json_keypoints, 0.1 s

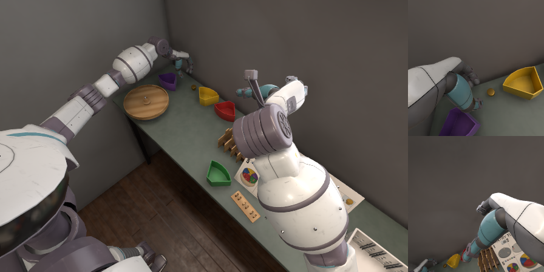R 610 -46 586, 41 74 -54, 88 -48 1, 119, tips 21 -14 152, 30 130 154, 6 130 154. L 825 599 124, 1 -18 -98, -99 -14 1, 43, tips 22 -27 153, 33 -91 155, 9 -91 154. Base. Camera 173 -271 1024, 39 42 -82, 73 -68 -1
{"right": {"points": [561.1, -133.9, 650.8, 549.0, -12.5, 585.0, 671.1, -78.8, 586.7], "thumb": [21.3, -13.6, 151.9], "index": [29.9, 129.7, 153.6], "middle": [5.8, 130.3, 154.5]}, "left": {"points": [823.8, 620.9, 241.9, 793.9, 595.0, 124.2, 856.6, 604.0, 123.4], "thumb": [21.6, -27.2, 152.6], "index": [33.4, -90.6, 154.6], "middle": [8.7, -91.4, 154.0]}, "base": [0.0, 0.0, 0.000]}

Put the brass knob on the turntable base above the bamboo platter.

{"right": {"points": [561.2, -133.9, 650.8, 548.9, -12.4, 585.1, 671.1, -78.6, 586.8], "thumb": [21.2, -13.5, 151.9], "index": [30.0, 129.5, 153.6], "middle": [5.7, 130.2, 154.5]}, "left": {"points": [847.0, 577.4, 214.3, 812.7, 569.3, 94.8, 880.2, 571.9, 94.3], "thumb": [21.6, -23.8, 152.9], "index": [33.5, -91.7, 154.8], "middle": [8.7, -92.6, 154.2]}, "base": [-0.1, 0.1, 0.000]}
